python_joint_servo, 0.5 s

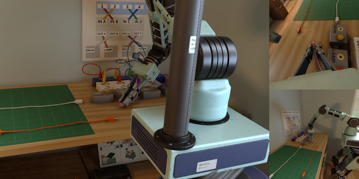R joints 1 64 -25 78 54 87 21, 514 20 30, -28 67 -69, 92 39 0, 12. Torso joints 349. Base. Camera -597 453 501, 87 -37 -34, -37 -93 6
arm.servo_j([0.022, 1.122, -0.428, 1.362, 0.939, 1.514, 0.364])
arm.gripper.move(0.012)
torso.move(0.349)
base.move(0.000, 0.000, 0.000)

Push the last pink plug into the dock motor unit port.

arm.servo_j([-0.105, 0.984, -0.537, 1.420, 0.849, 1.445, 0.373])
arm.gripper.move(0.006)
torso.move(0.351)
